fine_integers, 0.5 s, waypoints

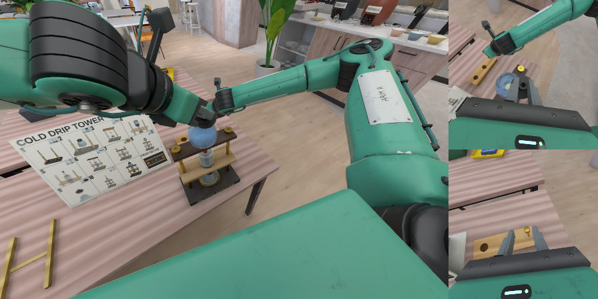R 725 -170 921, 72 9 -69, 13 -99 1, 38. L 409 -75 1157, 38 -61 -69, -85 -52 -1, 19. Base. Camera 128 -26 1362, 61 -21 -77, -33 -94 0
72459,-17048,92134,-28399,-1904,-12257,3838,40883,-7488,115674,22543,-12716,9683,1883,0,0,0

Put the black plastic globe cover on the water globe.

72454,-17068,92131,-28410,-1914,-12259,3838,45147,-7024,114289,22530,-12639,9518,0,-1,6,2
